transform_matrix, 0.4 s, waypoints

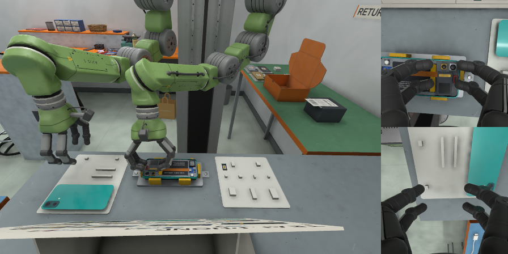R 476 -394 83, 0 0 -100, 100 0 0, 64, tips 18 -40 142, 18 40 142, -18 40 142, -18 -40 142. L 502 -169 46, 35 5 -93, 4 -100 -4, 34, tips 18 25 131, 18 -25 131, -18 -25 131, -18 25 131. Base. Camera 861 -71 440, -82 2 -57, 0 100 3
right matrix: -0.003 1.000 0.001 0.476 1.000 0.003 0.002 -0.394 0.002 0.001 -1.000 0.083; gripper: 0.064; thumb: 0.018 -0.040 0.142; index: 0.018 0.040 0.142; middle: -0.018 0.040 0.142; ring: -0.018 -0.040 0.142
left matrix: 0.935 0.036 0.354 0.502 0.019 -0.998 0.053 -0.169 0.355 -0.043 -0.934 0.046; gripper: 0.034; thumb: 0.018 0.025 0.131; index: 0.018 -0.025 0.131; middle: -0.018 -0.025 0.131; ring: -0.018 0.025 0.131
base: 0.000 0.000 0.000

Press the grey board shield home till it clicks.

right ring: -0.018 -0.041 0.142
left matrix: 0.935 0.036 0.353 0.502 0.018 -0.998 0.054 -0.169 0.355 -0.044 -0.934 0.050; gripper: 0.044; thumb: 0.018 0.030 0.131; index: 0.018 -0.030 0.131; middle: -0.018 -0.030 0.131; ring: -0.018 0.030 0.131
